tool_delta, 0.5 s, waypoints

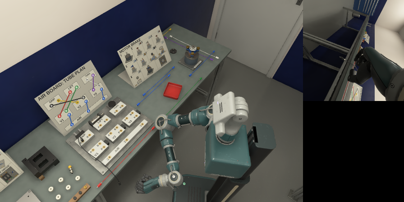R -71 1290 439, -74 40 54, -59 0 -81, 17, tips 17 24 107, 17 69 108, 6 43 74, -10 40 66, -21 39 60. Base. Camera 2100, 0 79 62, 100 0 0

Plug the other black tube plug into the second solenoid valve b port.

R557500515500500500501t500500500i500501500m500500500r500500500l500500500 B500500500
